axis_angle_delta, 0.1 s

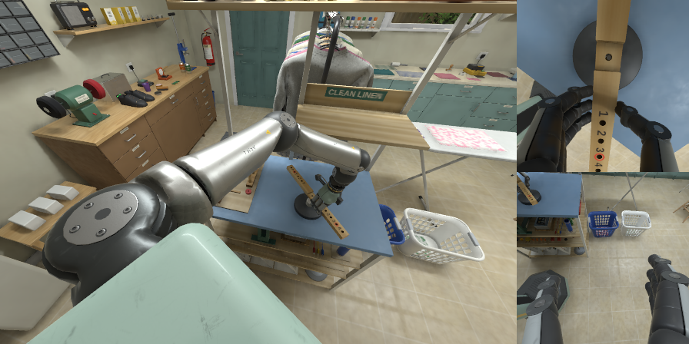R 308 -574 1181, 63 27 -73, 49 -86 11, 126, tips 0 -75 145, 23 74 147, 0 74 147, -23 74 147. L 624 127 947, 1 9 -100, 91 -41 -3, 28, tips 0 25 144, 23 -21 146, 0 -20 146, -23 -21 146. Base. Head 42 46. Camera 114 51 1614, 52 47 -72, 67 -74 0

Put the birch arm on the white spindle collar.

right position: 0.0 0.0 0.0; rotation: -0.63 -0.78 0.03 0.1
left position: 0.1 0.0 0.0; rotation: 0.82 -0.57 -0.06 0.2; gripper: 1.3; thumb: 0.0 -2.9 -1.2; index: 0.0 1.7 -0.6; middle: 0.0 1.9 -0.7; ring: 0.0 1.5 -0.5
base: 0.0 0.0 0.0
head: -0.1 0.0
